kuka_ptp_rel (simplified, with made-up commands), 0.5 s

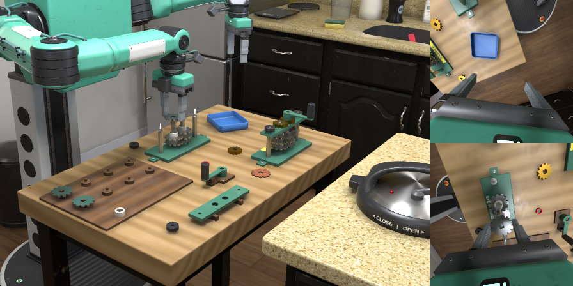R joints 92 23 -93 114 -89 87 1, 466 -15 109, 0 1 -100, 100 0 0, 49. L joints 107 72 -93 127 -78 96 -69, 436 330 203, 1 -1 -100, -82 58 -2, 110. Torso joints 620. Base. Camera 1488 -1198 699, -55 74 -40, 80 60 1

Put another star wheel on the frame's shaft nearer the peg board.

R: PTP_REL {A1 -3.02, A2 -0.10, A3 -2.42, A4 -0.38, A5 -3.98, A6 -2.18, A7 -0.04}
R: GRIP(41.3)
